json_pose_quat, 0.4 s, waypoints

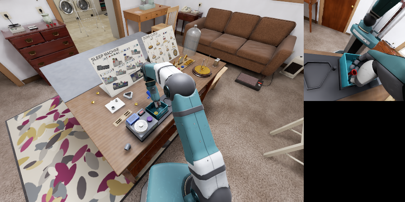R 494 200 60, 3 -16 -99, -96 -26 1, 22, tips 17 30 124, 24 65 125, 6 67 125. Base. Head 7 50. Camera 16 182 653, 64 8 -76, 12 -99 0
{"arm": {"position": [0.494, 0.200, 0.060], "rotation": [0.055, 0.792, -0.604, 0.063], "gripper": 0.022, "thumb": [0.017, 0.030, 0.124], "index": [0.024, 0.065, 0.125], "middle": [0.006, 0.067, 0.125]}, "base": [0.000, 0.000, 0.000], "head": [0.118, 0.865]}

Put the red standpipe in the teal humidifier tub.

{"arm": {"position": [0.494, 0.200, 0.065], "rotation": [0.056, 0.792, -0.604, 0.062], "gripper": 0.025, "thumb": [0.015, 0.025, 0.125], "index": [0.024, 0.066, 0.125]}, "head": [0.120, 0.865]}
